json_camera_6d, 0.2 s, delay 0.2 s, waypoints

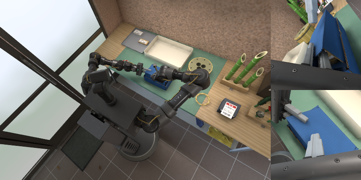R 179 -146 1234, 0 -25 97, 82 -55 -14, 0. L 131 -170 1305, 96 23 -16, -12 84 53, 13. Base. Camera 1217, -17 -44 -88
{"right": {"position": [0.179, -0.146, 1.234], "rotation": [-0.570, -0.796, -0.204, 0.822, -0.551, -0.145], "gripper": 0.000}, "left": {"position": [0.131, -0.170, 1.305], "rotation": [-0.254, 0.492, -0.833, -0.117, 0.839, 0.531], "gripper": 0.013}, "base": [0.000, 0.000, 0.000]}

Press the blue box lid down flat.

{"right": {"position": [0.187, -0.141, 1.243], "rotation": [-0.570, -0.796, -0.204, 0.822, -0.551, -0.146], "gripper": 0.000}, "left": {"position": [0.131, -0.168, 1.308], "rotation": [-0.260, 0.472, -0.842, -0.134, 0.846, 0.516], "gripper": 0.007}, "base": [0.000, 0.000, 0.000]}
